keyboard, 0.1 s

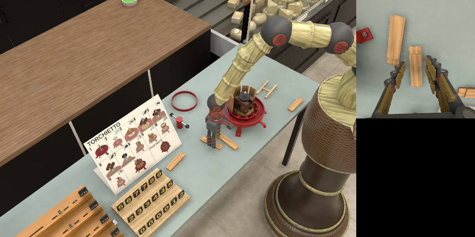R 109 1375 1015, 0 100 0, -55 0 -84, 48. Base. Camera 1415, -4 76 65, 100 5 0

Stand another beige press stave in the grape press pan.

> f5 x27
